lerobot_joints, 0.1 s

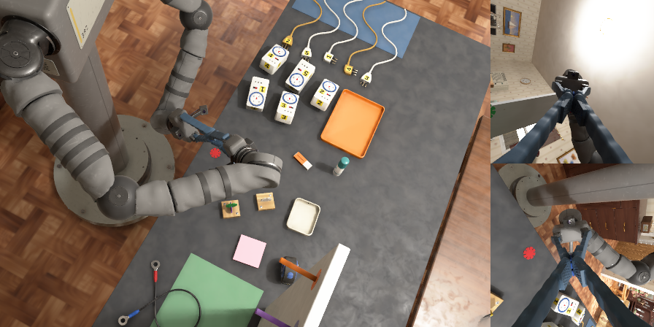R joints 71 37 -76 73 -100 124 -63, 481 -153 160, -58 50 -64, -57 30 76, 1. L joints 54 -3 -129 74 -26 -132 -92, 463 -138 140, 68 -36 64, -57 30 77, 1. Camera 592 -737 1390, -1 40 -92, 97 24 9
{"right_j1.pos": 70.6, "right_j2.pos": 37.5, "right_j3.pos": -75.6, "right_j4.pos": 73.2, "right_j5.pos": -99.7, "right_j6.pos": 124.3, "right_j7.pos": -63.3, "right_grip.pos": 1, "left_j1.pos": 53.7, "left_j2.pos": -3.1, "left_j3.pos": -129.4, "left_j4.pos": 73.7, "left_j5.pos": -25.8, "left_j6.pos": -131.9, "left_j7.pos": -92.2, "left_grip.pos": 0}

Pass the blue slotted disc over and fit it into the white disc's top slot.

{"right_j1.pos": 70.6, "right_j2.pos": 37.5, "right_j3.pos": -75.7, "right_j4.pos": 73.3, "right_j5.pos": -99.7, "right_j6.pos": 124.4, "right_j7.pos": -63.3, "right_grip.pos": 0, "left_j1.pos": 53.7, "left_j2.pos": -3.1, "left_j3.pos": -129.4, "left_j4.pos": 73.7, "left_j5.pos": -25.8, "left_j6.pos": -131.9, "left_j7.pos": -92.2, "left_grip.pos": 13}
